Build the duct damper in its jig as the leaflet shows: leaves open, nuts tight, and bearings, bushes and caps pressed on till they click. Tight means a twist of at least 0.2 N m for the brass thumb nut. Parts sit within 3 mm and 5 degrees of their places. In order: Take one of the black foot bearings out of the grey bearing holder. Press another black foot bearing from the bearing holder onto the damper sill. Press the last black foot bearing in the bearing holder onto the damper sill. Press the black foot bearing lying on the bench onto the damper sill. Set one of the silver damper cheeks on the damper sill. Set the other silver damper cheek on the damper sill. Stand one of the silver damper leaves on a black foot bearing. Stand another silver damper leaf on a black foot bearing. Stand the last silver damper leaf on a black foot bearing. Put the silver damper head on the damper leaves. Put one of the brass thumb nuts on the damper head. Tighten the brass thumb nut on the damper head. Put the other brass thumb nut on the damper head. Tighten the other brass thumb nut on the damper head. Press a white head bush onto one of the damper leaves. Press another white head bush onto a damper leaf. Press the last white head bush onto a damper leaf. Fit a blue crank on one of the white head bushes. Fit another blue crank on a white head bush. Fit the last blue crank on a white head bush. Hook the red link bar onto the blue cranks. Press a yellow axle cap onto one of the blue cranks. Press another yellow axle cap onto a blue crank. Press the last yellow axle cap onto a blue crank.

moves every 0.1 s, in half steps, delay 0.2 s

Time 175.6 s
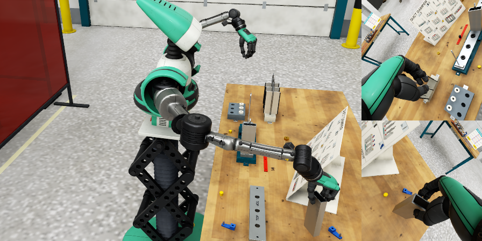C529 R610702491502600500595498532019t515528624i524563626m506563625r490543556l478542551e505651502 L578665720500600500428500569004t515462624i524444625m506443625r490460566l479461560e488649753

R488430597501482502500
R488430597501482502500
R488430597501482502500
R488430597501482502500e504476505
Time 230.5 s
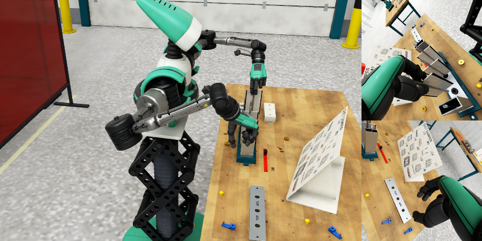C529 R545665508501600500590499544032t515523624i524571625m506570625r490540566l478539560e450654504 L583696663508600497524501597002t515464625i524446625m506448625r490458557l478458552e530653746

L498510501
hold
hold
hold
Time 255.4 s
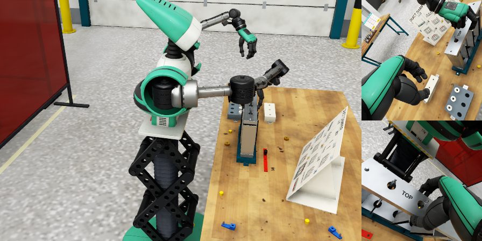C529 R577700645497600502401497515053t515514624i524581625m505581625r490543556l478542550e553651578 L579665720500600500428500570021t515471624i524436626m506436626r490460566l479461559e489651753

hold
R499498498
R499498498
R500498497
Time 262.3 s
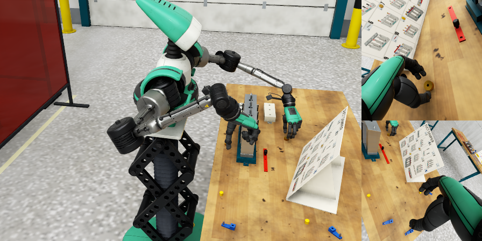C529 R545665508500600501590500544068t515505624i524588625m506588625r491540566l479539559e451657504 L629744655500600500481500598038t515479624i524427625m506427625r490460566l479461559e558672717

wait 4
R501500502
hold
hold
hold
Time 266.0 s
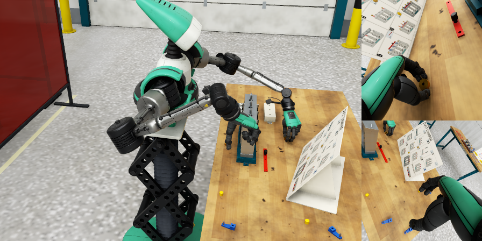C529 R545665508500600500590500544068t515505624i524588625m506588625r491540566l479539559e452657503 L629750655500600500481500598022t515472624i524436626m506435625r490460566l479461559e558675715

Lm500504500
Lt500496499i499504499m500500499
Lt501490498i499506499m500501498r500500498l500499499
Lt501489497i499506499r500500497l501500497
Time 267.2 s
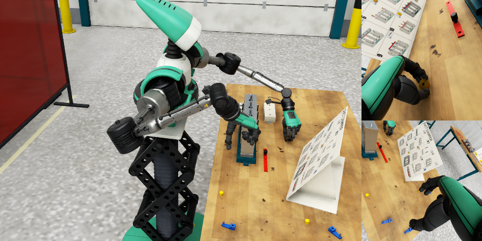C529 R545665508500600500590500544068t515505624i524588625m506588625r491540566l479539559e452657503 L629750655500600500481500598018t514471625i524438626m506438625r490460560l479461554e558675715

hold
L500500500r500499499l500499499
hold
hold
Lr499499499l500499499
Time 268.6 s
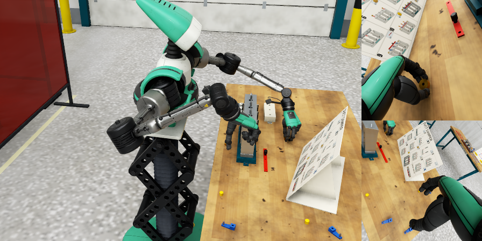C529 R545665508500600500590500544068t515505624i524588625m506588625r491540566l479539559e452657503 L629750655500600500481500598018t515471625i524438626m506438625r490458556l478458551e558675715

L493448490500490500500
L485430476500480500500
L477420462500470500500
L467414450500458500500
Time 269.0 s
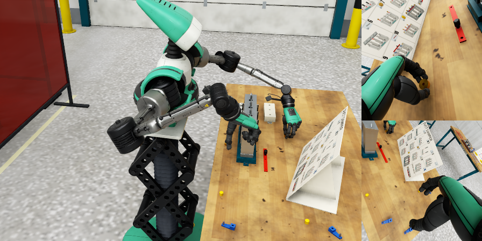C529 R545665508500600500590500544068t515505624i524588625m506588625r491540566l479539559e452657503 L628742653500600500476500597018t515471625i524438626m506438625r490458556l478458551e556670720

L460412440501448502500e494438525
L456410435501444502500
L456412435501444502500t503488497i498509497r500499500
L458412434500442500500
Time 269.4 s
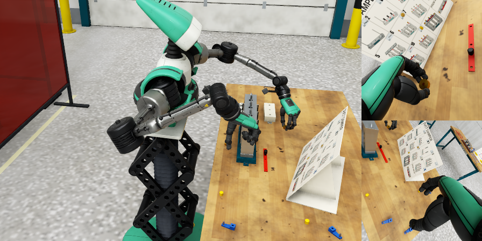C529 R545665508500600500590500544068t515505624i524588625m506588625r491540566l479539559e452657503 L621723642500600500446500584018t515471625i524438626m506438625r490458556l478458551e555658725

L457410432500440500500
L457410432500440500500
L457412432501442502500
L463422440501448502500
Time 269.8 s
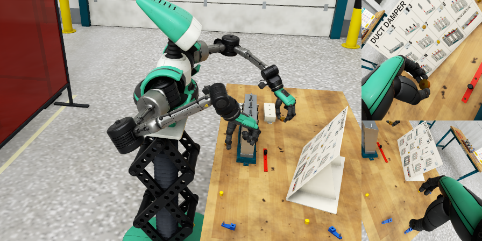C529 R545665508500600500590500544068t515505624i524588625m506588625r491540566l479539559e452657503 L611704628500600500416500555018t515471625i524438626m506439625r490457556l478458551e560650719

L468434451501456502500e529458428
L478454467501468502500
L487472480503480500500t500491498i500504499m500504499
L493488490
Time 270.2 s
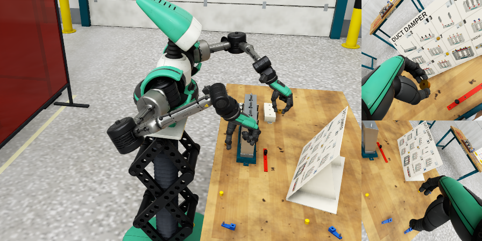C529 R545665508500600500590500544068t515505624i524588625m506588625r491540566l479539559e452657503 L604689616500600500402500522006t517463623i523445624m506441624r490457556l478458551e565642706

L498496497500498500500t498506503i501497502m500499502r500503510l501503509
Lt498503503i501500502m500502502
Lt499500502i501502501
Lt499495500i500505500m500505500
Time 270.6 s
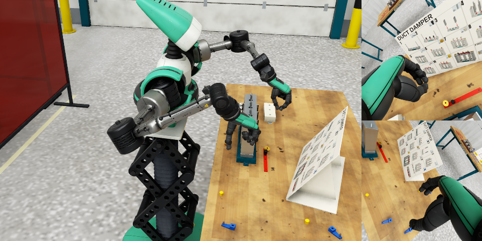C529 R545665508500600500590500544068t515505624i524588625m506588625r491540566l479539559e452657503 L602686614500600500401500516004t516462624i523444625m506442625r490460562l479461556e566641703

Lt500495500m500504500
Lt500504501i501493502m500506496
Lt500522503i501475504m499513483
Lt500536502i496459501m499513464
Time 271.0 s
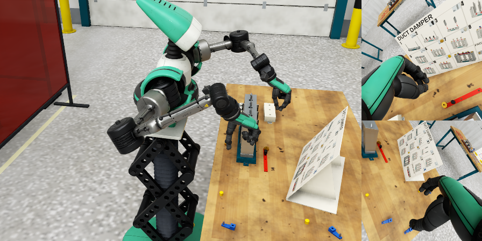C529 R545665508500600500590500544068t515505624i524588625m506588625r491540566l479539559e452657503 L602687614500600500401500516000t515459625i524448626m506447625r490460566l479461560e566641703

Lt500538499i492459496m500504458
Lt500531495i494474495m501498473
Lt500519496i494486496
Lm501498496
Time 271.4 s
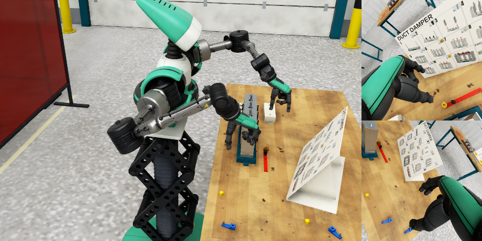C529 R545665508500600500590500544068t515505624i524588625m506588625r491540566l479539559e452657503 L603687614500600500401500516052t515498627i519403626m505460582r490460566l479461560e566641703

Lt500504499
Lm500498498
L500498500m500499499
L500492500
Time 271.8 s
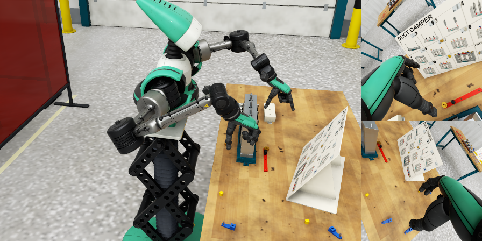C529 R545665508500600500590500544068t515505624i524588625m506588625r491540566l479539559e452657503 L603687614500600500401500516072t515512623i515394623m506457575r490460566l479461560e566641703

L500484500
L500472500
L500468503497502500500t500497501i500503501
L498478507492508503500t500491502i500509502
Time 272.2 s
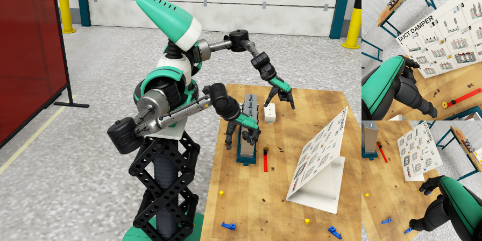C529 R545665508500600500590500544068t515505624i524588625m506588625r491540566l479539559e452657503 L603683614500600500401500516072t515512623i515394624m506456574r490460566l479461560e566640703

L498498514486514505500t500489501i500511501
L498532521478522507500t500488500i500512500
L498562527472528509500t500490500i500512500
L498590531465534514500t500489500i500513500e455564586
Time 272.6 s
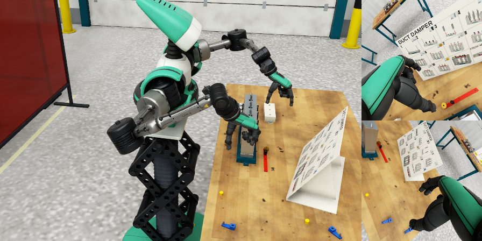C529 R545665508500600500590500544068t515505624i524588625m506588625r491540566l479539559e452657503 L602683616497600491403500526054t515500625i515407625m506456574r490460566l479461560e563644711

L498606534463538518500t500487500i500513500
L498612534463538520500t500489500i500507500
L500612533464538522500t500491500i500505500
L501614532465538524500t500498500i500503500
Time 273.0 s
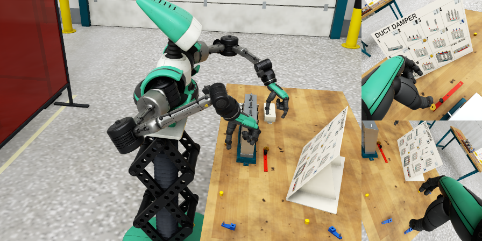C529 R545665508500600500590500544068t515505624i524588625m506588625r491540566l479539559e452657503 L601704622480593470414498551032t515486625i515422625m506456574r490460566l479461560e554657727

L503612530468536524500t500498500
L503608528471532524500i500504500m500500499
L502602523476530521500t501493499i501508499m500500497r500499498l500499498
L499586516482522516500t500498500i500502500m499500500r500499500l500499500
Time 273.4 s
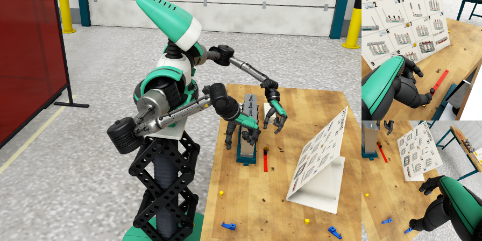C529 R545665508500600500590500544068t515505624i524588625m506588625r491540566l479539559e452657503 L600727628455579459431498572026t515482625i515426625m506456574r490460566l479461560e550673727

L497566510487514510500t500501500i500497500m500500501l500500501e508540467
L498542504494508505500r500500501e506520478
L500524503
hold
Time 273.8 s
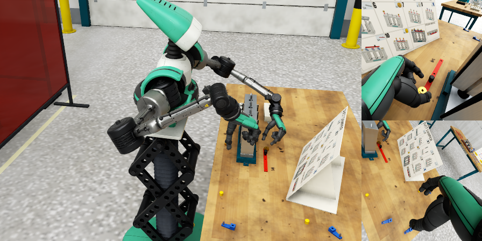C529 R545665508500600500590500544068t515505624i524588625m506588625r491540566l479539559e452657503 L600742631443570458441500580025t515481624i515426625m506456574r490459566l478461560e551683719

hold
L500500500
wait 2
L500500497
L500504497502500499500
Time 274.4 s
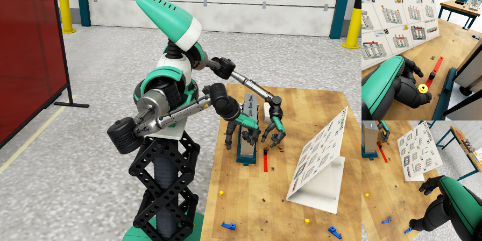C529 R545665508500600500590500544068t515505624i524588625m506588625r491540566l479539559e452657503 L600743631443571458441500580025t515481624i515425625m506456574r490459566l478461560e551683719

L500506500
L500508500
L499510498
L499510498
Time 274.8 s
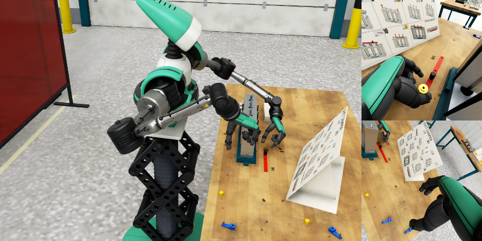C529 R545665508500600500590500544068t515505624i524588625m506588625r491540566l479539559e452657503 L600744631443571458441500580025t515481624i515425625m506456574r490459566l478461560e552684718

L500510500
L501510502
L501510502
L498510501
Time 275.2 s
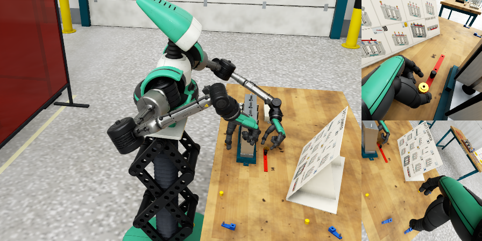C529 R545665508500600500590500544068t515505624i524588625m506588625r491540566l479539559e452657503 L600746631443571459441500581025t515481624i515425625m506456574r490459566l478461560e552685717

L497510500
L500510500
L500510500
L500510500
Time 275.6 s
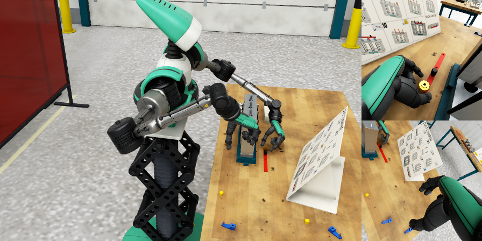C529 R545665508500600500590500544068t515505624i524588625m506588625r491540566l479539559e452657503 L600749631443571458441500581025t515481624i515425625m506456574r490459566l478461560e551686717

L500508500
L500504500
L500502500
Lt500496500i500502500
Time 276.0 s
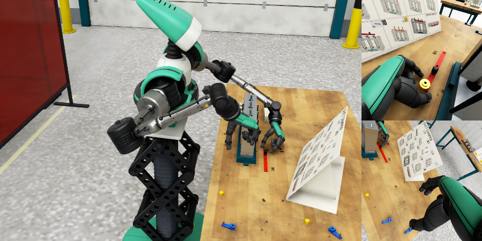C529 R545665508500600500590500544068t515505624i524588625m506588625r491540566l479539559e452657503 L600751631443571458441500581025t515481624i515425625m506456574r490459566l478461560e551687716

Lt500494500i500504500
Lt499494500
Lt499495500i500504500
L500500500t499495500i500504500
hold
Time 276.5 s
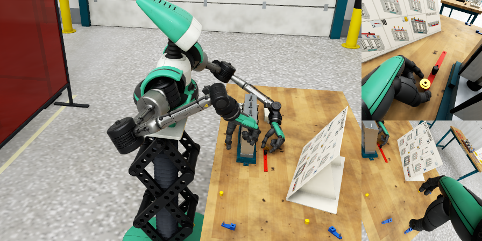C529 R545665508500600500590500544068t515505624i524588625m506588625r491540566l479539559e452657503 L600751631443571458441500581019t516476625i516428625m506456574r490459566l478461560e551687716

Lt499500499i500504500
Li500504500
Lt499501500
Lt499501500i499504500
Li499504500
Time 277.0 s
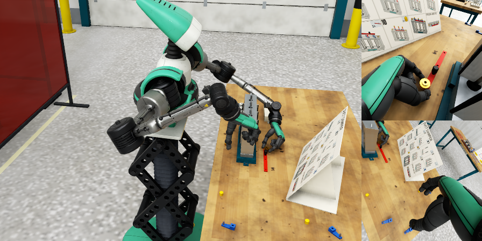C529 R545665508500600500590500544068t515505624i524588625m506588625r491540566l479539559e452657503 L600751631443571458441500580014t516475624i515435625m506456574r490459566l478461560e551687716

Li500505500
Li501506500
Lt500499500i500502499
Lt500494499i500505498m500500499r500500499l501500499
Lt500489498i501508497m500500497r500500497l501500497
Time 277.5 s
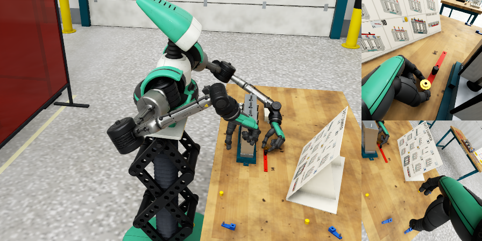C529 R545665508500600500590500544068t515505624i524588625m506588625r491540566l479539559e452657503 L600751631443571458441500580014t515476624i516438626m506456574r490459566l478461560e551687716

Lt501487497i502510497
Lm500500497r500500497l501500497
Lt500492499i501508498m500500497r500500497
Lt499496500i500505499m500500497l500500498
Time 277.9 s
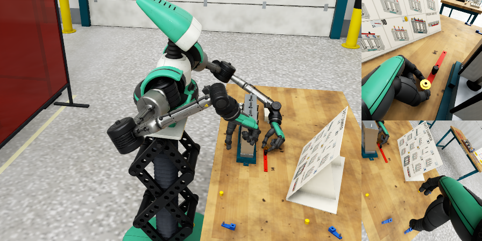C529 R545665508500600500590500544068t515505624i524588625m506588625r491540566l479539559e452657503 L600751631443571459441500581011t516474624i516439625m507456571r490460563l479461557e551687716

Lm500500497r500500497l500500498
Lt500494498i501506498m500500497r500499498l500499498
Lt500492498i501508498m500500497r500499498
Lt500493498i501507498m500500497r500499498l500499498
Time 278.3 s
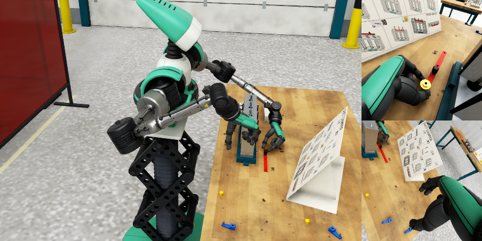C529 R545665508500600500590500544068t515505624i524588625m506588625r491540566l479539559e452657503 L600751631443571459441500580012t515474625i515438625m507456568r490460560l479461554e551687716

L500494500t500495499i501505499m500500499r500499499l500499499
L500488500m500500501
L501472502502502496500l500500501
L502458503504506492500r500500501
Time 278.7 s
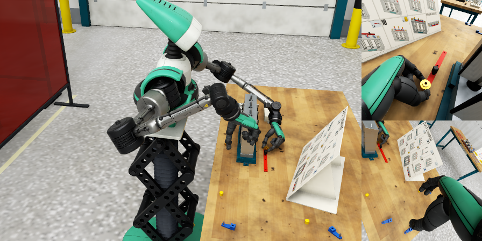C529 R545665508500600500590500544068t515505624i524588625m506588625r491540566l479539559e452657503 L600750631443571459441500581012t515474624i516438626m507456565r490458558l479459553e551686716

L506440508508512484500
L510426513511520474500
L512416516516526465500t501494499i501507498
L514414519519530458500t501493498i501508497m500500499r500499499l500500499e512440519
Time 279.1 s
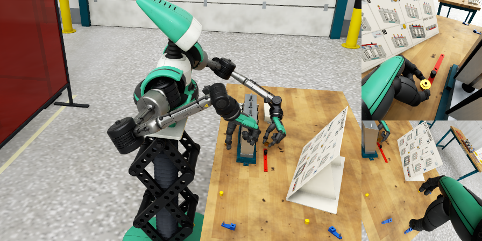C529 R545665508500600500590500544068t515505624i524588625m506588625r491540566l479539559e452657503 L601740632448578465446501584012t515474624i516438626m507456566r490458559l478459554e552680720

L519422526521532454500t501491498i501509497r500499498
L522436533520534453500t501490498i501509497m500499498l500499498
L528454544514534452500t501489498i501510497r499499498
L537470555510534450500m500500498
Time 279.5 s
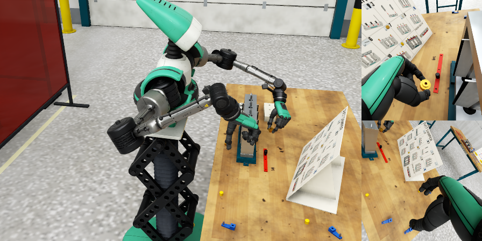C529 R545665508500600500590500544068t515505624i524588625m506588625r491540566l479539559e452657503 L605724638470595487466502594012t515474624i516439625m507456565r490458558l478459553e554669724

L541486564507534450500t501492498i501508498m500500499
L543496568504534449500t501495499i501505499
L541512567502534449500t501496499i501505499m500500502r500501501l501501501
L537526562498534447500r500501502l501501502e464506532
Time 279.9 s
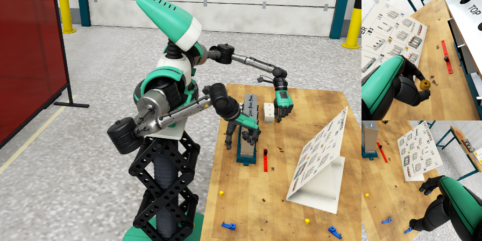C529 R545665508500600500590500544068t515505624i524588625m506588625r491540566l479539559e452657503 L615719650505600498492503600012t515473624i515438625m507455563r490457556l478458551e549666730

L531544554495534446500m500501503e463510530
L526558548490534447500
L520574540488532451500
L517580532489528456500
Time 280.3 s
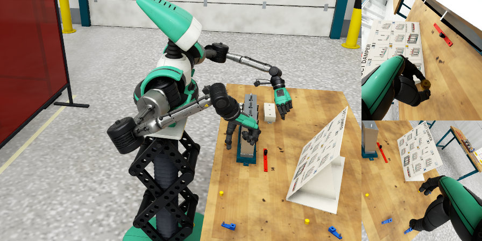C529 R545665508500600500590500544068t515505624i524588625m506588625r491540566l479539559e452657503 L623725663542590490518502598012t516474624i516438626m507456566r490458558l478459553e541669736

L511578524491522464500
L508566517494516475500
L504546509495510484500
L502528503498506491500
